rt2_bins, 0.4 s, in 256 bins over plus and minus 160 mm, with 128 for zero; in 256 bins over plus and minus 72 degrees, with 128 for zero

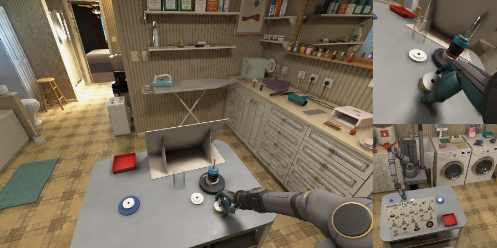R 410 -93 874, -1 34 -94, 100 2 0, 39, tips 13 4 105, 12 74 105, 5 37 62. Base. Camera 27 138 1537, 84 -19 -51, -22 -98 0

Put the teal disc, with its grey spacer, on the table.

0 130 127 168 128 128 128 127 128 127 128 128 129 128 128 128 128 128 128 128
